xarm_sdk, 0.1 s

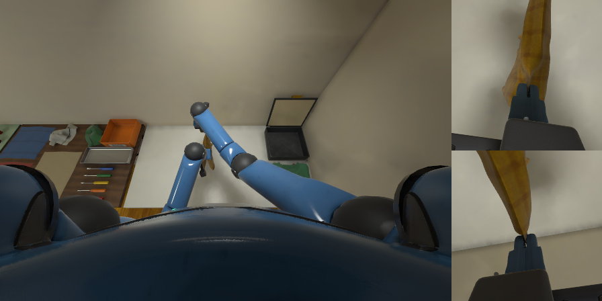R 597 116 231, 22 -1 -98, 0 100 -1, 2. L 430 114 232, 36 -2 -93, 0 -100 2, 2. Base. Head 0 63. Camera 94 0 955, 45 0 -89, 0 -100 0
right.set_servo_cartesian([596.6, 116.2, 231.3, -179.6, 12.8, 179.9])
right.set_gripper_position(21)
left.set_servo_cartesian([430.4, 114.3, 231.5, 178.7, -20.9, 0.5])
left.set_gripper_position(19)
base.move(0.0, 0.0, 0.0)
head.move(0.1, 62.9)

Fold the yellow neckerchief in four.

right.set_servo_cartesian([596.6, 114.8, 232.5, -179.6, 13.0, 179.4])
right.set_gripper_position(0)
left.set_servo_cartesian([430.8, 113.9, 232.6, 178.7, -20.9, -0.1])
left.set_gripper_position(0)
base.move(-0.1, 0.0, 0.0)
